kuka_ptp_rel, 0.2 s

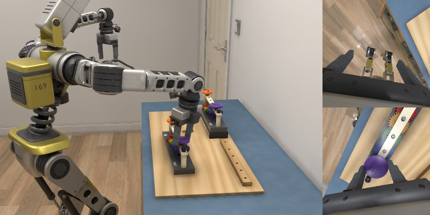R joints 68 116 -79 105 -75 84 -106, 207 -538 119, -6 16 -99, 100 7 -5, 56. L joints 114 35 -86 104 -67 102 -108, 387 116 290, 0 0 -100, 0 -100 0, 110. Torso joints 376. Base. Camera -598 -1260 610, 66 67 -33, 71 -70 -1

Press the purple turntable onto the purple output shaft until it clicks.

R: GRIP(45.6)
L: PTP_REL {A1 0.02, A2 0.02, A3 0.01, A4 0.05, A5 0.01, A6 0.00, A7 0.03}
